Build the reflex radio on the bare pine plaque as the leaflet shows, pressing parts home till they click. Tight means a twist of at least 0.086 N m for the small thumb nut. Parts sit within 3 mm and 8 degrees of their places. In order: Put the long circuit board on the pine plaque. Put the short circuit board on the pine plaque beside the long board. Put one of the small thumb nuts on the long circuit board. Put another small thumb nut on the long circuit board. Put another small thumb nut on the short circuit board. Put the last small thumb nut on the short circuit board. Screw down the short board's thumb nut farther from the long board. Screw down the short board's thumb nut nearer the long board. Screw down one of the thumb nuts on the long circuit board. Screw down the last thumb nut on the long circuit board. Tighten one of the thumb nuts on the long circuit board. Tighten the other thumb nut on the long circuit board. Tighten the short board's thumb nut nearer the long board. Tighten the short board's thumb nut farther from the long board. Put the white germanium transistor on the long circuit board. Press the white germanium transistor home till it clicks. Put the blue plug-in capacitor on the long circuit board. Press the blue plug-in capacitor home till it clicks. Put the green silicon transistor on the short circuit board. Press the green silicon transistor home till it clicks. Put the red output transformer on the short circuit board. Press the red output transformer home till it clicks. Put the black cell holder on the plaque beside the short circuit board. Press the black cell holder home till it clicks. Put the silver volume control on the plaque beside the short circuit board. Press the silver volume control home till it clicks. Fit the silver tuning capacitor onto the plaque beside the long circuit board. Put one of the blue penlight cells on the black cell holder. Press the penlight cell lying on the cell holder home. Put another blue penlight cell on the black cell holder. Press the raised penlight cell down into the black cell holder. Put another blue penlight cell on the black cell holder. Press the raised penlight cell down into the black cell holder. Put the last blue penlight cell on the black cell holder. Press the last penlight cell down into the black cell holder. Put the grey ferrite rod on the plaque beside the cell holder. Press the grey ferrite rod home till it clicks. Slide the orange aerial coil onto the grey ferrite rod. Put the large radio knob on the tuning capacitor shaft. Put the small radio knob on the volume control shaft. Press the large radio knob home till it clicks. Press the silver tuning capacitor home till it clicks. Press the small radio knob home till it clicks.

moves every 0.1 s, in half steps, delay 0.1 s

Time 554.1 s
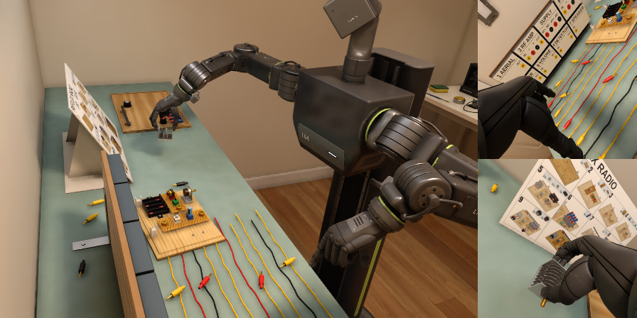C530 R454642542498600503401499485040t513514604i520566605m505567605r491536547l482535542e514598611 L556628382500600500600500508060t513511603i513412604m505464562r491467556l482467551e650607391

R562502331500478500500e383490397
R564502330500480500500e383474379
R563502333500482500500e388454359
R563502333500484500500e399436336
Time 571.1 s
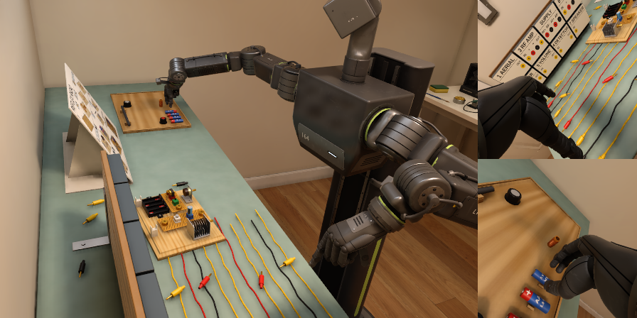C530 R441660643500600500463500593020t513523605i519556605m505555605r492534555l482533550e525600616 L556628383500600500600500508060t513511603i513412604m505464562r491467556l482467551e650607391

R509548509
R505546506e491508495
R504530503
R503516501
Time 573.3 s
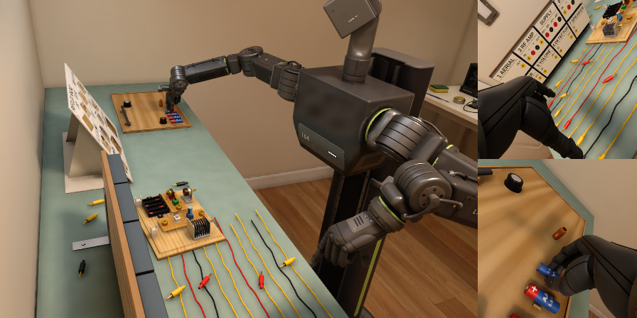C530 R442668644500600500464500593009t513529604i520550605m506552605r492534553l483533548e523601615 L557628383500600500600500508060t513511603i513412604m505464562r491467556l482467551e650607391

R502456499m500493497r500500498l500500498
R502446499
R502458499m500495498r500500498l500500498
hold
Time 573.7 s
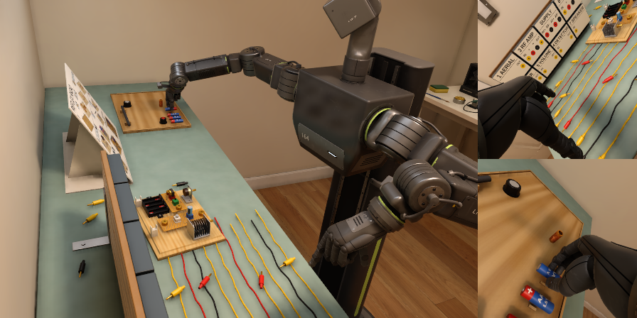C530 R442663644500600500464500593009t512528604i520550605m505551605r492534551l482533546e525601616 L556628383500600500600500508060t513511603i513412604m505464562r491467556l482467551e650607391

hold
Ri499495498r500501498l500501499
hold
hold
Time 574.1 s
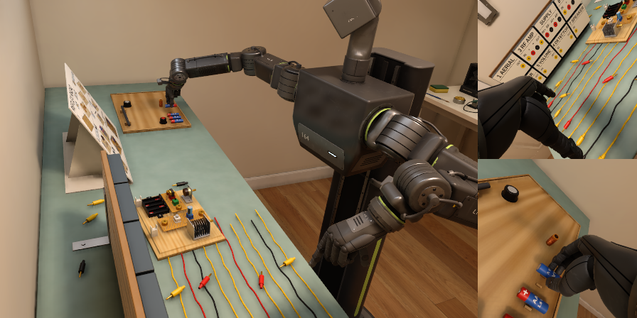C530 R442661644500600500464500593009t512528604i520550605m505551605r492534548l482534544e525601616 L556628383500600500600500508060t513511603i513412604m505464562r491467556l482467551e650607391

hold
hold
Rr499501499l500501499
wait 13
R504488467500482500500
R509478431498464501500
R511478387498442501500
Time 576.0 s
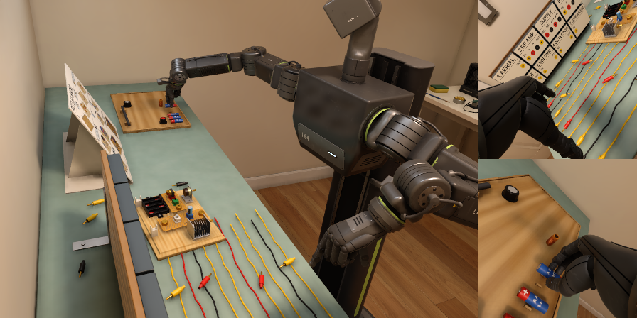C530 R442660642500600500460500592009t512528604i520550605m505551605r491535547l482535543e528601617 L556628383500600500600500508060t513511603i513412604m505464562r491467556l482467551e650607391

R516482356498426501500m500494497r500501500e557506516
R517490336499414503500e554508514
R519494326499408503500e543506510
R520496323498408501500e528500506
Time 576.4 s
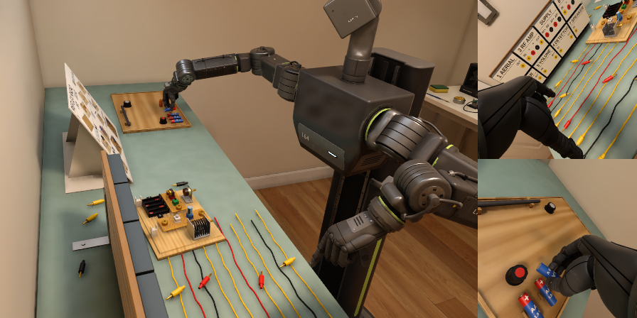C530 R444658624500600500433500574009t513528604i520550605m506550605r491536547l482535543e534601619 L557628383500600500600500508060t513511603i513412604m505464562r491467556l482467551e650607391

R519498321498406501500e515498504
R519498321498406501500e500498500
R519498321498406501500e485500496
R519498321498406501500
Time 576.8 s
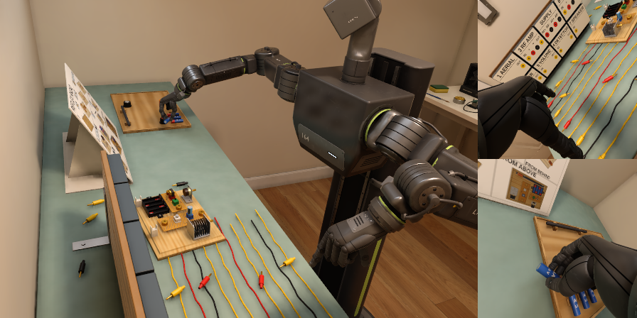C530 R447658593499600500404499527009t513528604i520550605m506550604r491536547l482535543e537601620 L557628382500600500600500508060t513511603i513412604m505464562r491467556l482467551e650607391

R519496321498406501500
R519496321498406501500
R519496321498408501500
R519498321498408501500
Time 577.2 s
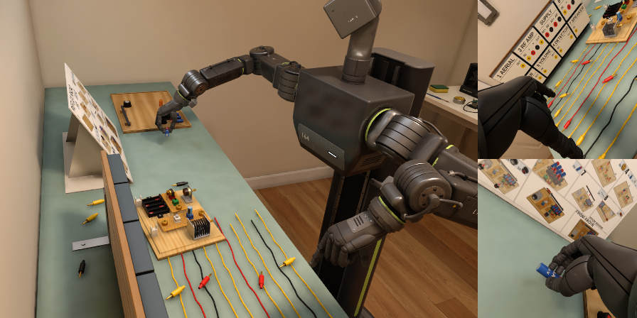C530 R450657565499600500403499477009t513528604i520550605m506550604r491536547l482535543e529600617 L557628382500600500600500508060t513511603i513412604m505464562r491467556l482467551e650607391

R519498321499408503500
R519498321497406504500
R519498321496406502500
R520498323498406501500
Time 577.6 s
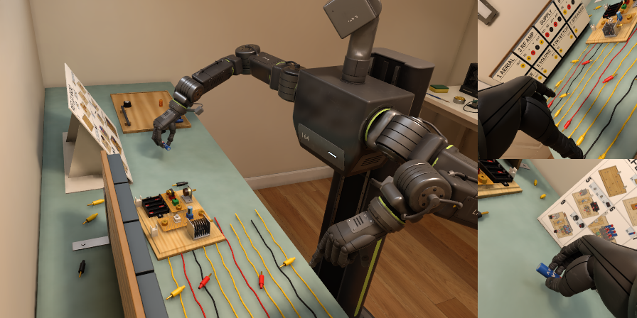C530 R452657541499600500422499438009t513528604i520550605m506550604r491536547l482535543e517599613 L556628382500600500600500508060t513511603i513412604m505464562r491467556l482467551e650607391

R519496321498406501500i500496499e378496406
R521496320499406503500e378494388
R521496320499408503500e384494372
R519496321499408503500e391498355
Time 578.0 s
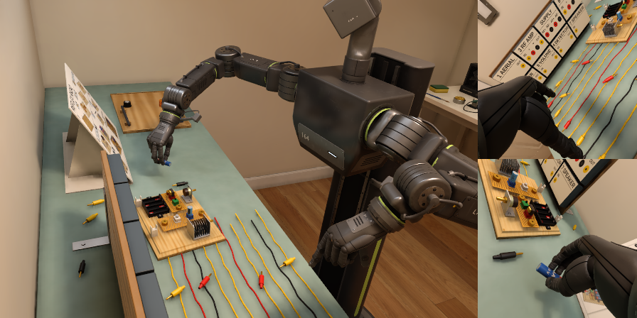C530 R455657510499600499467499405009t513528604i520550605m506550604r491536547l482535543e494599594 L556628382500600500600500508060t513511603i513412604m505464562r491467556l482467551e650607391

R520496323499408503500
R519496326499408503500
R520500332499414503500
R518512360498428501500
